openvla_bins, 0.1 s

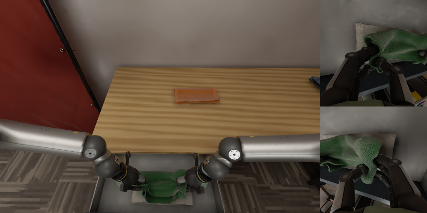R 109 345 633, -32 63 71, 95 22 24, 7, tips 0 -17 146, 23 -1 145, 0 7 148, -23 1 145. L -94 340 632, 33 63 71, 94 -21 -25, 1, tips 0 6 145, 23 -1 145, 0 -13 148, -23 4 143. Base. Head 0 49. Camera 1443, 0 -66 -75

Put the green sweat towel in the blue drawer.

128 130 131 128 128 128 0 128 128 128 128 128 128 128 128 128 128 128 128 128 130 131 129 128 128 0 128 128 128 128 128 128 128 128 128 128 128 128 128 128 128 128 128
